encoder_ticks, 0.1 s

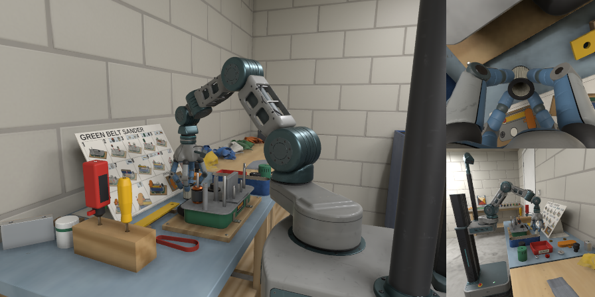R joints 55 -31 35 89 0 57 -40, 553 -316 52, 0 0 -100, 96 27 0, 37, tips 0 -27 156, 27 0 157, 0 29 157, -28 0 157. Torso joints 575. Base. Camera 61 627 370, 35 -92 -17, -94 -35 1
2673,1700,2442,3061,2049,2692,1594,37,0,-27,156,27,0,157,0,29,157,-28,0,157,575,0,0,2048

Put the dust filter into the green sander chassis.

2688,1680,2414,3031,2050,2749,1599,22,0,-17,152,8,0,149,0,10,149,-9,0,149,575,0,0,2048
